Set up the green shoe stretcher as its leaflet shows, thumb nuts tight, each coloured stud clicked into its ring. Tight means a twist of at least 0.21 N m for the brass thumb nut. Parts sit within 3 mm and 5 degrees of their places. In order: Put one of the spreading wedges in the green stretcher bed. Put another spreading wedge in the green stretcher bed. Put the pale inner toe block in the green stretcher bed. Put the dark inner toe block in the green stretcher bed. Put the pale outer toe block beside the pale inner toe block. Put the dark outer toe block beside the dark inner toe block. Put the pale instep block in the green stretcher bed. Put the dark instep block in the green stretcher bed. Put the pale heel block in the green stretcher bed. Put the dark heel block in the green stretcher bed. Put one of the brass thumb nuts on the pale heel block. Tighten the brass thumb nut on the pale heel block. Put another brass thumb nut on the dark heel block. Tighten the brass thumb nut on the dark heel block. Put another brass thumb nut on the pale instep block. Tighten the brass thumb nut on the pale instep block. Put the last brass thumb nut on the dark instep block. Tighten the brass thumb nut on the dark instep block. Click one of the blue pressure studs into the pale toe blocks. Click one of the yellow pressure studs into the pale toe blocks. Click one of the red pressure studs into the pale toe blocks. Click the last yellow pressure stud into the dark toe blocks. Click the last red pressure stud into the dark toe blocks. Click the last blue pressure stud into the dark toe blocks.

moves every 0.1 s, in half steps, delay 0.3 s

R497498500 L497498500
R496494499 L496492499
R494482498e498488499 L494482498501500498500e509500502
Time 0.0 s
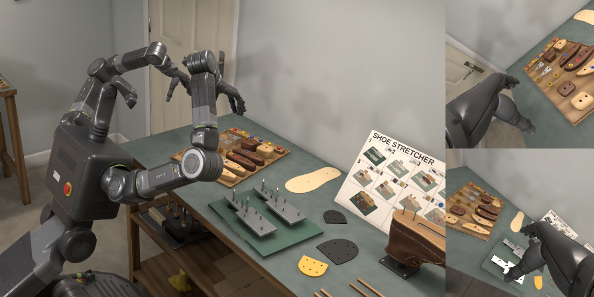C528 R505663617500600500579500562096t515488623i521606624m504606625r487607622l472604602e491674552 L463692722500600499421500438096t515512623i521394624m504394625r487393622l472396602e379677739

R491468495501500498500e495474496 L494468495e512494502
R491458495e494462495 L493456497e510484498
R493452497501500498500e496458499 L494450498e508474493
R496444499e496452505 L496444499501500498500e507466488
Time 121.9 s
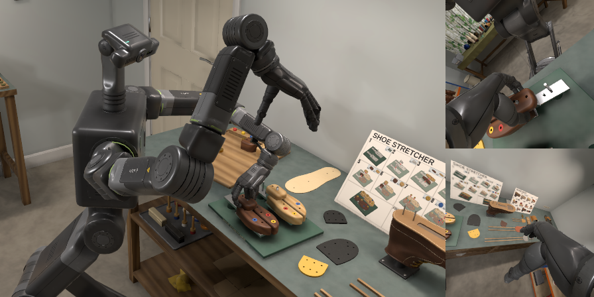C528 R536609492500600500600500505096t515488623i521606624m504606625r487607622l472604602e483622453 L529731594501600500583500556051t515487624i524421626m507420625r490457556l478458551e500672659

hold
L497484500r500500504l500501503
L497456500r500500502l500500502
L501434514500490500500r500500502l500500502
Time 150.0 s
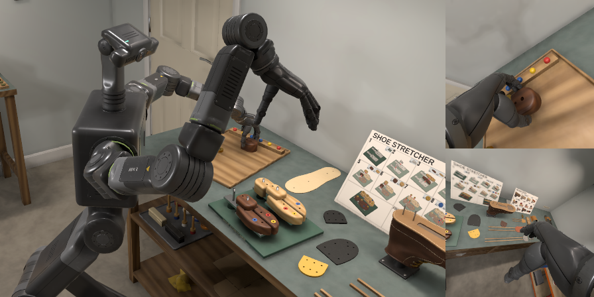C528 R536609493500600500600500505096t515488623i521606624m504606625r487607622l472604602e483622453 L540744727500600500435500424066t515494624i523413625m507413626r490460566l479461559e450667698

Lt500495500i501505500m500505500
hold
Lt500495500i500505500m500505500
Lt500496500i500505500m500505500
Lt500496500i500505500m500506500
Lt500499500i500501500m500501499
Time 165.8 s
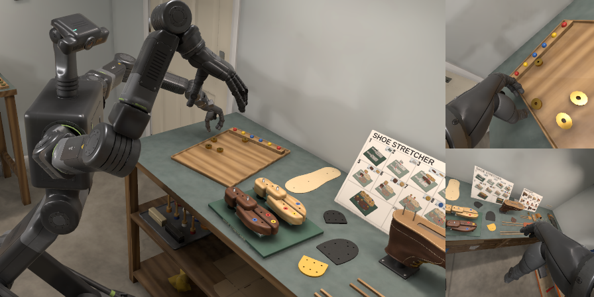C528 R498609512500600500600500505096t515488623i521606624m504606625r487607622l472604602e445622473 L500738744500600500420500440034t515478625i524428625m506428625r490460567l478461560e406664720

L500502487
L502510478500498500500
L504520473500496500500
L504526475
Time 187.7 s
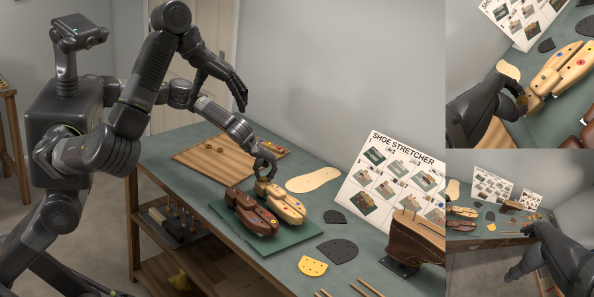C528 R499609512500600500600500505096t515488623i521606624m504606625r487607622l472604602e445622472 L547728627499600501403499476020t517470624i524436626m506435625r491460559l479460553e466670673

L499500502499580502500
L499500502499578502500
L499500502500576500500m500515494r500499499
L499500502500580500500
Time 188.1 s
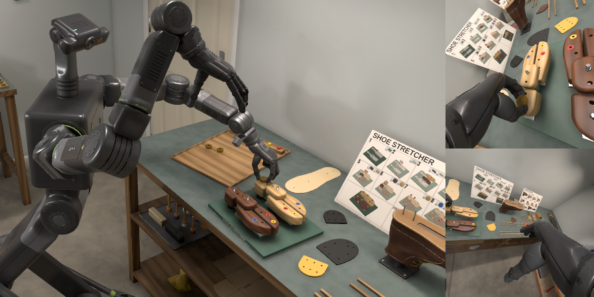C528 R499609512500600500600500505096t515488623i521606624m504606625r487607622l472604602e445622472 L547728627500600501408500539019t517470624i524436626m506435625r490459557l478459552e461669682

L499500502502584501500
L499500502500582500500
L497498500498556499500t499471488r500499499
hold
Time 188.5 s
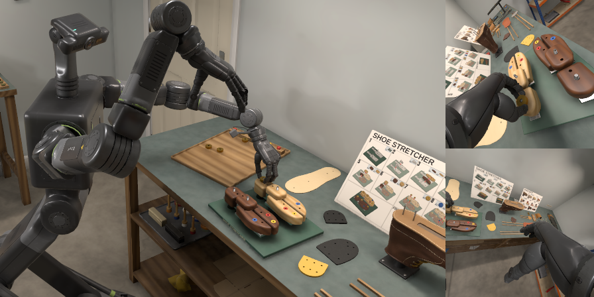C528 R498609512500600500600500505096t515488623i521606624m504606625r487607622l472604602e445622472 L547728627499600500446499584019t517470624i524436626m506435625r490458556l478459551e464674675

L497498500501506498500
hold
hold
Lt500485496i499508498m500508498
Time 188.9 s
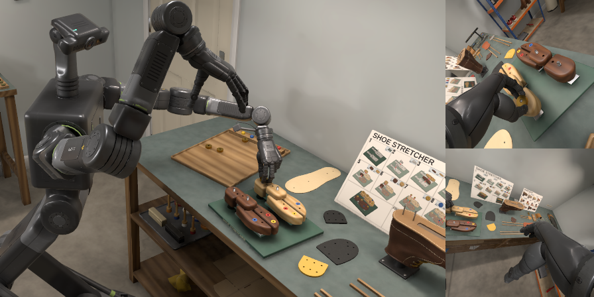C528 R499609512500600500600500505096t515488623i521606624m504606625r487607622l472604602e445622472 L547728627500600499469501595019t516470624i524437625m506435625r490457556l478459551e467674668

Lt501500500i500501500m500501500
Lt500501500i500499500m500499500
Lt500501500i500498500m500498500
Lt500501500i500497500m500497500
Lt500501500i500497500m500497500
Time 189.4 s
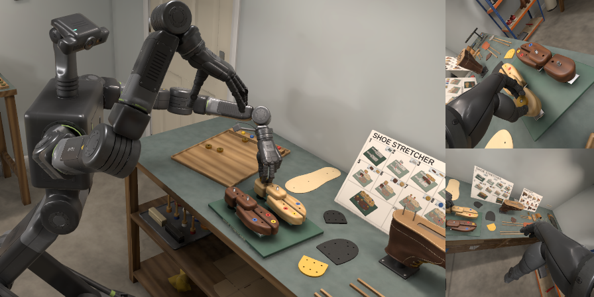C528 R499609512500600500600500505096t515488623i521606624m504606625r487607622l472604602e445622472 L547728627500600500469500595023t516473624i524435626m506434625r490457556l478459551e467674668

Lt499504500i500495500m500496500r500501504l500501502
Lr500501503l500502505
Lr500502507
Lr500501504
L497498503500482500500l500500502e495494522
L497498503500450500500r500500502
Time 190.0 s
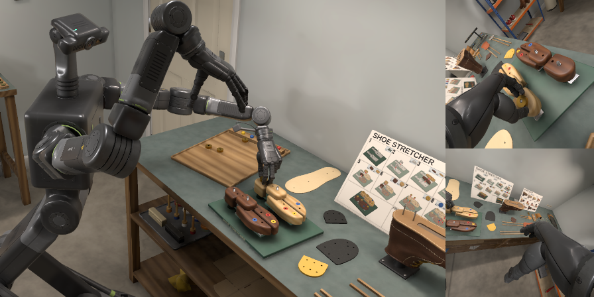C528 R499609512500600500600500505096t515488623i521606624m504606625r487607622l472604602e445622472 L547728627500600500469500595031t516476624i524430626m506430625r490458558l478460553e467674668

L497498503500426500500l501500502
L494496501498418499500r500500502
L496496499498420499500r500500502l501500502
L497496497498422499500m501500500
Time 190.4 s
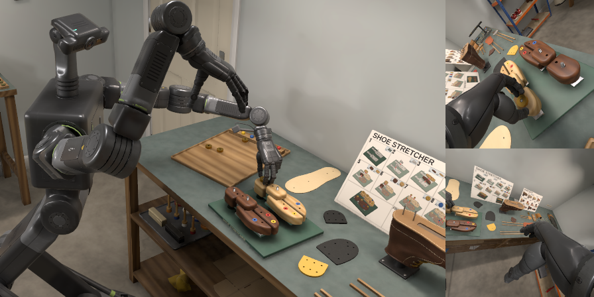C528 R499609512500600500600500505096t515488623i521606624m504606625r487607622l472604602e445622472 L547729627500600501456499590033t515478624i524429626m506429625r490459563l478461557e466673673

L500498497498422499500e497500507
L500496500498418499500r500500501e497532495
L499498502500412500500
L500496500500400500500
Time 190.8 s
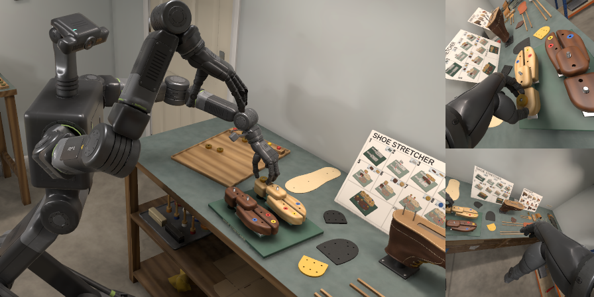C528 R498609512500600500600500505096t515488623i521606624m504606625r487607622l472604602e445622472 L547728627500600501412500548033t515478624i524429626m506429625r490459565l479461559e461669682

L500496500500392500500
L500498500500386497500
L500498500501398498500
L497498500501436498500
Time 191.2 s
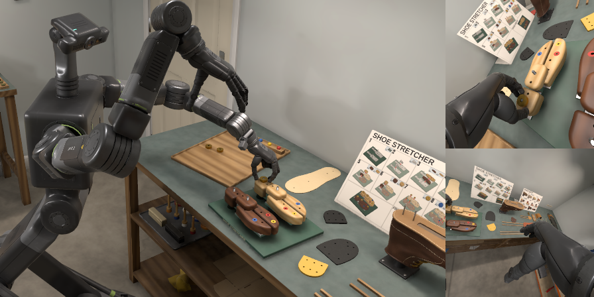C528 R499609512500600500600500505096t515488623i521606624m504606625r487607622l472604602e445622472 L547728627499600500400499497033t515478624i524429626m507429625r490459566l479461559e462674679

L497496503502474501500
hold
L497498503
Lt500498500i500503500m500502500
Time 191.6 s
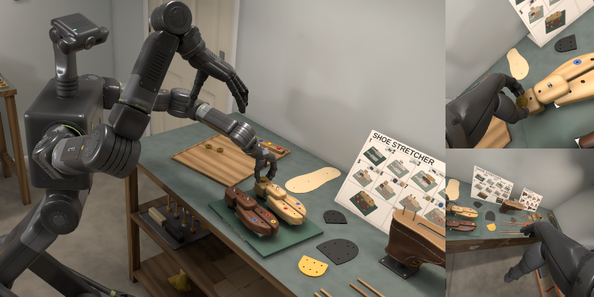C528 R499610511500600500600500505096t515488623i521606624m504606625r487607622l472604602e445622472 L547728626501600500423501437033t515478624i524429626m507429625r490459566l479461559e468676665

Lt500495500i500506500m500505500
Li500506500m500505500
Lt499495500i500507500m500505500
Lt499495500i499502500m500506500
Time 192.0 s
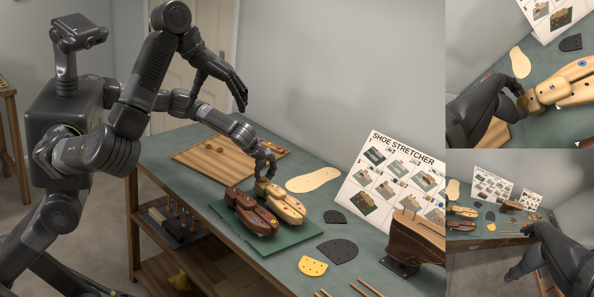C528 R498609512500600500600500505096t515488623i521606624m504606625r487607622l472604602e445622472 L547728627500600500423500436031t516477624i524431626m507430625r490459566l479461559e468676664

Lt500492498i499506498m499504498r500500499
Lt502480494i498511496m499509496r500500497l500500498
Lt503470488i498517494m499514493
L497498500500502500500t503470488r500500497l501500497
L499498502500532500500t504470488i497518494m500514494r499500497
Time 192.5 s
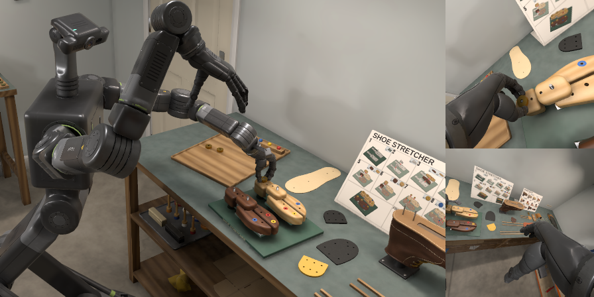C528 R499609512500600500600500505096t515488623i521606624m504606625r487607622l472604602e445622472 L547728627500600500423500436023t515473625i524435626m507435626r490459566l479461559e468675664

L497498503500574500500l501500498e477496564
L497498503499604502500m500515494r500500497l500500498
L497498503499612502500l500500498
L499496502498584499500e477494548
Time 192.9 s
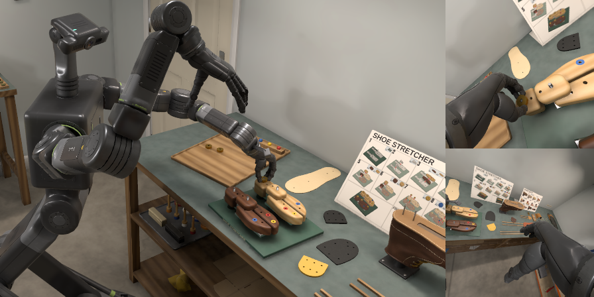C528 R499609512500600500600500505096t515488623i521606624m504606625r487607622l472604602e445622472 L547729627500600501419500442020t515471624i525436626m506436625r490460562l479461556e468676666

Lt498471488i496519493m500513494r500499497l500499498
L497496497498512499500t495471488m500511495l500499498
hold
hold
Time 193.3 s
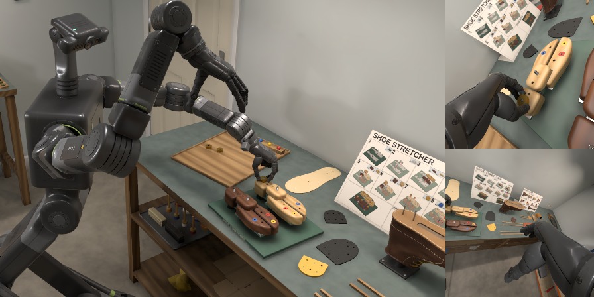C528 R499609512500600500600500505096t515488623i521606624m504606625r487607622l472604602e445622472 L547728628500600500400500507019t522471624i525435626m506438624r491460559l479460554e462674680

L495498496500528500500t493471488r499499499l500499499
L495498496500550500500
L497498497500542500500
L497496497500520500500t492471488r500499499
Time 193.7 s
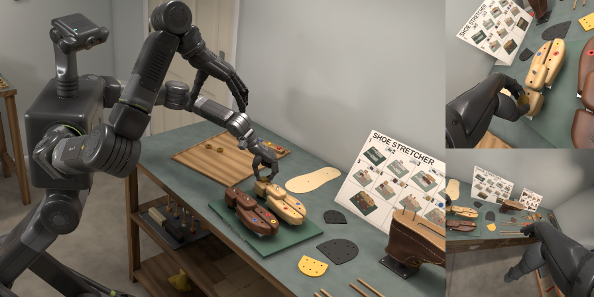C528 R499609512500600500600500505096t515488623i521606624m504606625r487607622l472604602e445622472 L547728628500600500400500509019t522470624i524435626m506438624r490459557l479459552e461674681

hold
hold
Lt491471488
L495498496500516500500
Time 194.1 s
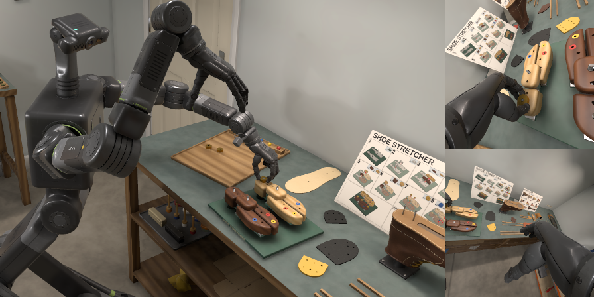C528 R499609512500600500600500505096t515488623i521606624m504606625r487607622l472604602e445622472 L547728628500600500405500532019t521470624i524435626m506438624r490458556l478458551e460674682

L495498496500542500500t490471488
L497498497500548500500
L495498496500532500500
Lt490471488
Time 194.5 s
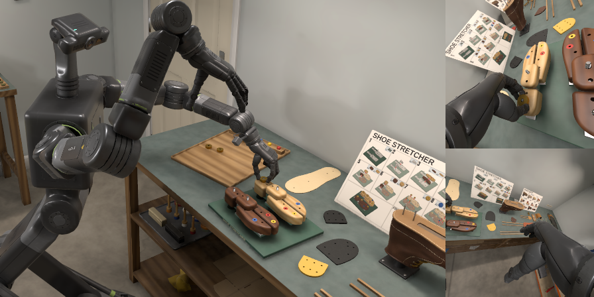C528 R499609512500600500600500505096t515488623i521606624m504606625r487607622l472604602e445622472 L547728628500600500408500539019t520470624i524435626m506438625r490457556l478458551e460675682

hold
L499498502t492471488i498517494
L499498502500506500500
L497498503502528501500
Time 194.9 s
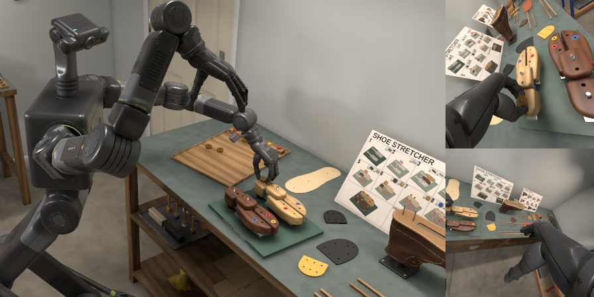C528 R498609512500600500600500504096t515488623i521606624m504606625r487607622l472604602e445622472 L547728627501600500416501555019t517471624i523436625m506436625r490457556l478458551e460675682

L497498503500548503500
L499498504500542500500
Lt490471488i497516495
hold
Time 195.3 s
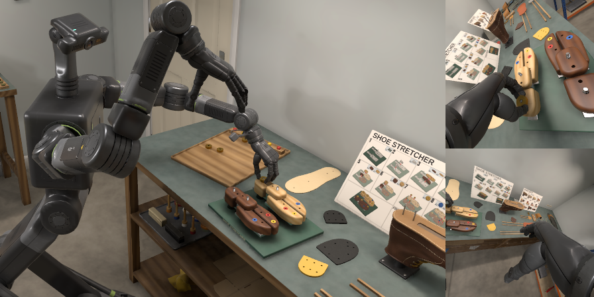C528 R498609512500600500600500505096t515488623i521606624m504606625r487607622l472604602e445622472 L547728627500600500423500563019t517471624i524437625m506436625r490457556l478458551e461676681

L501498506500502500500
L501498506
Lt493485495i499507498m500507498
Lt500499500i501500500m500501500
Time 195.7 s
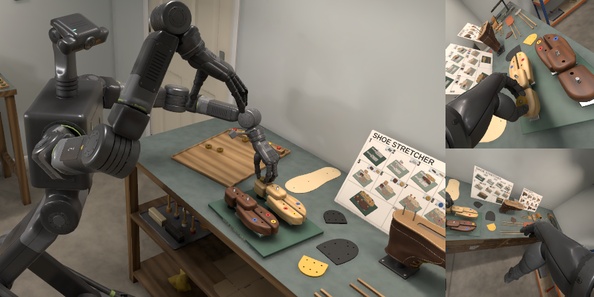C528 R498609512500600500600500505096t515488623i521606624m504606625r487607622l472604602e445622472 L546728626500600500432500573019t518471624i524438626m506435625r490457556l478458551e462677679

Lt500501500i500499500m500499500
Lt499501500i499498500m500498500
Lt498502500i499498500m500497500
Lt498502500i500498500m500497500
Lt497506499i500492499m500493499r500500503l500501501
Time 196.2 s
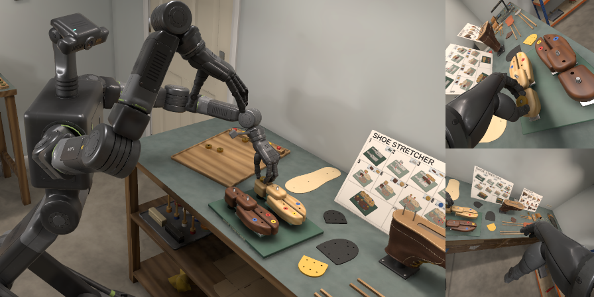C528 R499609512500600500600500505096t515488623i521606624m504606625r487607622l472604602e445622472 L547728627500600500432500573022t520472625i525436626m506435626r490457556l478458551e462677679

Lt497506500i499492499m500496500r500501504l501502505
Lt497503500i499495499r500502507l500501504
Ll500501503
L496484502i500501500r500500503l500500502
